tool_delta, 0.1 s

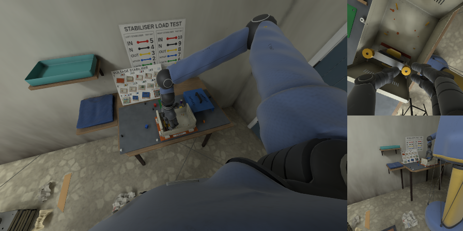R -32 685 446, 0 100 0, 64 0 -77, 29, tips 0 -26 176, 15 25 178, -15 25 178. Base. Head -17 53. Camera 1587, 0 80 60, 100 0 0

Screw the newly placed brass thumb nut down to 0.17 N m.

R499500498500500452501t500500500i500500500m500500500
